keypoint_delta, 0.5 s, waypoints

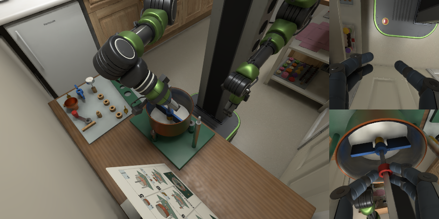R -6 442 369, 28 86 42, -70 -11 70, 17, tips 0 -18 146, 12 18 147, -12 16 146. L 295 702 517, 0 100 0, 72 0 69, 36, tips 0 27 146, 12 -26 147, -12 -26 147. Base. Camera 1429, -3 80 60, 100 4 0

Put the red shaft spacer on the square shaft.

R499546500499499503505501497t500501500i500498499m500500500 L501500500501500504494499497t500501500i500500500m500500500 B500500500
